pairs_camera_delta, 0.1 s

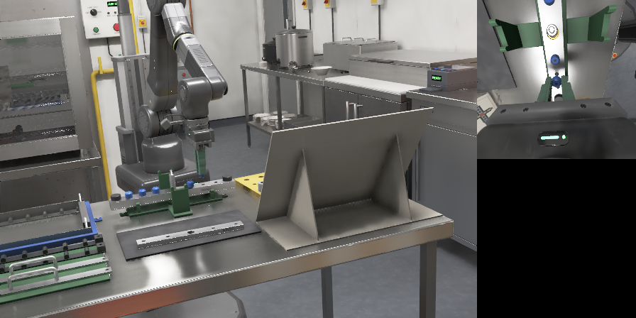R -107 29 1580, 8 96 26, -33 -22 92, 18. Base. Camera 524, -8 -96 -26

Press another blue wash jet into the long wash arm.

position x=+0 y=+0 z=+0 grip=-18 | base forward=+0 left=+0 turn_left=+0.0
